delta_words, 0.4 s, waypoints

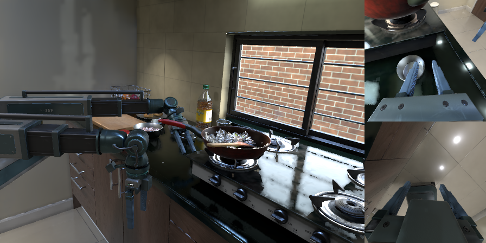R -115 501 679, 0 100 0, -26 0 -96, 80. L 45 410 992, 37 62 -69, -88 0 -47, 36. Camera 1331, 1 28 96, 100 -5 0

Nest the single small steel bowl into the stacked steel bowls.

R right 0 L right 11 down 30 near 6 tipaway 13 cw 4 tipright 3
